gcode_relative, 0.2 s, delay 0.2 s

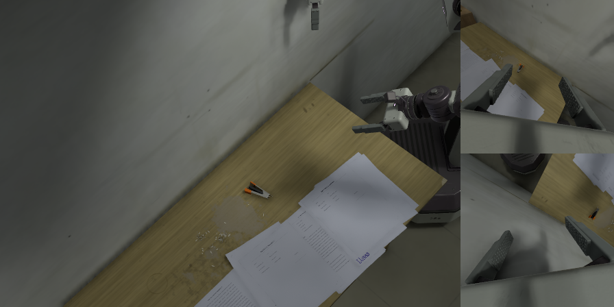R 521 36 1212, 0 0 -100, 0 100 0, 104. L 411 420 1207, 82 -25 -52, -31 -95 -3, 92. Camera 598 1357 2660, 11 -49 -86, -99 -1 -11

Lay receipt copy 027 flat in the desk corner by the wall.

T2 G91 G1 X-7.2 Y3.0 Z-45.7 A-0.4 B2.6 C6.7 S80.4
